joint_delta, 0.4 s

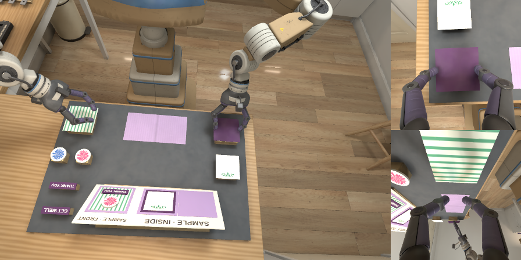R joints 84 31 -79 76 -72 15 -44, 469 -141 88, 0 53 -85, -100 0 0, 25, tips 0 -21 146, 0 20 146. L joints 77 54 -79 114 -74 -34 -128, 466 320 57, 50 -1 -87, 0 -100 0, 72, tips 0 45 146, 0 -43 146. Torso joints 457. Base. Camera 779 151 718, -40 7 -91, -4 99 10

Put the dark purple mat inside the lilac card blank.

R498500499499501499499501t500500500i500501501 L536502478508492518519486t500495500i500510499 T501 B500500500
